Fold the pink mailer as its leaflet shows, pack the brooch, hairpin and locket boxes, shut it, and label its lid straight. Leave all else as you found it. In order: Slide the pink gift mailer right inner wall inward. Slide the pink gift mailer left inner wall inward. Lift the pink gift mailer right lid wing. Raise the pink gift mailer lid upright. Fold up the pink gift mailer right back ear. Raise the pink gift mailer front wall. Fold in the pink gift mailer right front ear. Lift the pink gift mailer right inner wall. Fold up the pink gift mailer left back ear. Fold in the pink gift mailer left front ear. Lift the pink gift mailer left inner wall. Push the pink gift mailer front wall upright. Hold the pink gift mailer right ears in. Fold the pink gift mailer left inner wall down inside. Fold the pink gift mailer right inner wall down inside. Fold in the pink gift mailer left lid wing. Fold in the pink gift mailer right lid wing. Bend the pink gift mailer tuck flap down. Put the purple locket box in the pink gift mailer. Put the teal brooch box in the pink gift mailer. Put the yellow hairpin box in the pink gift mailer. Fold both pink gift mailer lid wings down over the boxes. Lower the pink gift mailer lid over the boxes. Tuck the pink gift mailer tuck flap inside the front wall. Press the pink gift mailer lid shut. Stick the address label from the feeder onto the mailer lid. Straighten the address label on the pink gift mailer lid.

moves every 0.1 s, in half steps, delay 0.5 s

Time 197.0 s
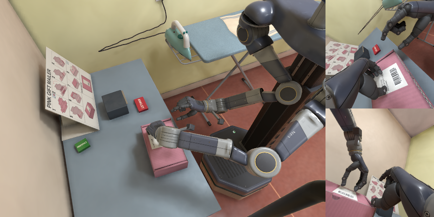C555 R512705389410534473464407502039t515510625i515584625m506544574r490541566l479539560e629673389 L494714362494600499536502407038t515479624i521427625m504426625r487425622l473423609e575662311

L520490504t500499501
L533480508
L543482511
L540496513
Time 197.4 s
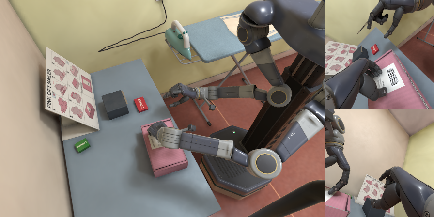C555 R504701404410534473464407502040t515509625i515584625m506544574r490541566l479539560e625683394 L495717363494600499536501407041t515481624i521425625m504426625r487425622l473423609e576664310

L527510508
R500500500 L513520504
L506520502
L501514503
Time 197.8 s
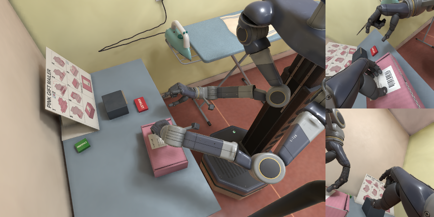C555 R504701404410534473464407502040t515509625i515584625m506544574r490541566l479539560e625684394 L501714364494600499536502407040t515481625i521425625m504426625r487425622l473423609e580664305

L502512501
hold
L500512500
Lt501500499
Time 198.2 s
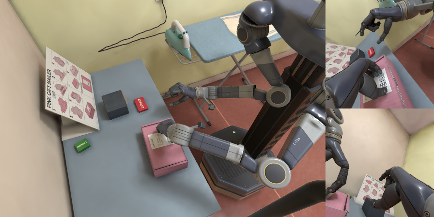C555 R504701404410534473464407502040t515509625i515584625m506544574r490541566l479539560e625684394 L505717365494600500536502407040t515481625i521425625m504426625r487425622l473423609e582667304

L502512501
hold
L504494495504494501500t501509500i500490500m500491500r500491500l500492500
L507464483508480502500t501517500i500481500m500485500r500486500l500486499e523490467
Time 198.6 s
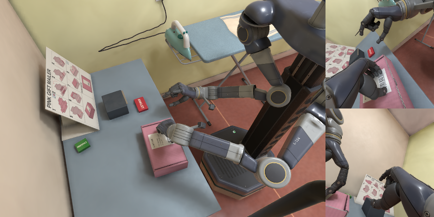C555 R504701404410534473464407502040t515509625i515584625m506544574r490541566l479539560e625684394 L505717365494600499536501407040t514481625i521425625m504426625r487425622l473423609e582667304

L515444467509470505500i500485500r500487500
L524450449509468505500t500507500i500494500m500493500
L529468436511466506500i500501500
L531480428511466506500t500499501
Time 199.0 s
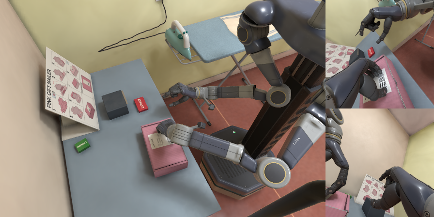C555 R504701404410534473464407502040t515509625i515584625m506544574r490541566l479539560e625684394 L505717365494600500538502408044t515483624i521423625m504424625r487423622l472421610e583667304

L532484426510468503500e576510459
L532484426510468503500e576506465
L532484426510468503500
L534484427510466503500
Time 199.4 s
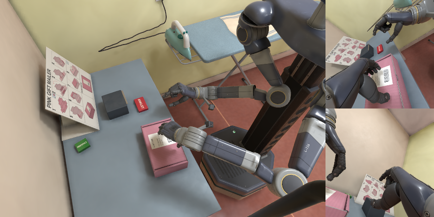C555 R504701404410534473464407502040t515509625i515584625m506544574r490541566l479539560e625684394 L508707356490599505556509418072t515497624i521409625m504411625r487411622l472409608e590666295

L534484427509466505500
L534484427507468504500e573510489
R501500503 L526488445506476502500e552504493
L512494476502488501500e522500496
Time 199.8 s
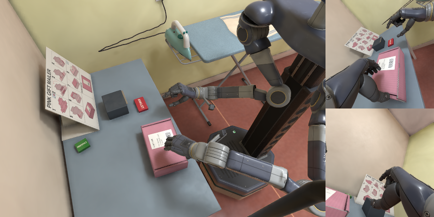C555 R504701404410534473464407502040t515509625i515584625m506544574r490541566l479539560e625684394 L515704339485598509575518436071t515496625i521410625m504411625r487410622l472409608e608669286

L501498498500498500500
hold
hold
hold
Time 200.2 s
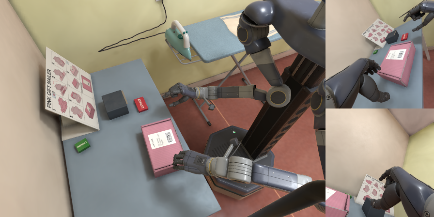C555 R504701404410534473464407502040t515509625i515584625m506544574r490541566l479539560e625684394 L522700323479597512588524458070t515496625i521410625m504411625r487410622l472409608e626672283

hold
R503498503
hold
R503500503
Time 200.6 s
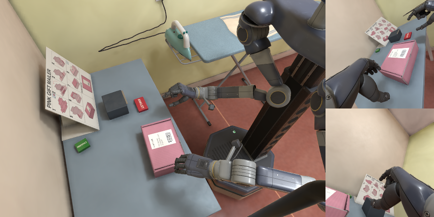C555 R504701404410534473464407502040t515509625i515584625m506544574r490541566l479539560e625684394 L522700321479597512589524461070t515496625i521410625m504411625r487410622l472409608e628672282

hold
hold
hold
hold
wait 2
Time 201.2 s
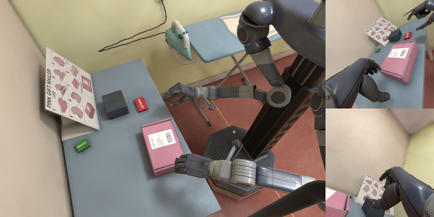C555 R504701404410534473464407502040t515509625i515584625m506544574r490541566l479539560e625684394 L522700321479597512589524461070t515496625i521410625m504411625r487410622l472409608e628672282

hold
hold
hold
hold
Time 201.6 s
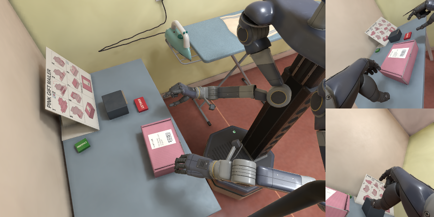C555 R504701404410534473464407502040t515509625i515584625m506544574r490541566l479539560e625684394 L522700321479597512589524461070t515496625i521410625m504411625r487410622l472409608e628672282

hold
hold
hold
hold
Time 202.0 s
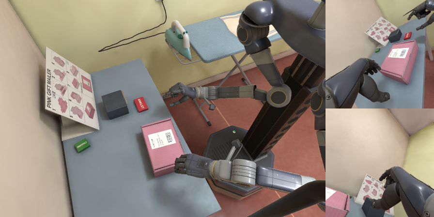C555 R504701404410534473464407502040t515509625i515584625m506544574r490541566l479539560e625684394 L522700321479597512589524461070t515496625i521410625m504411625r487410622l472409608e628672282

done
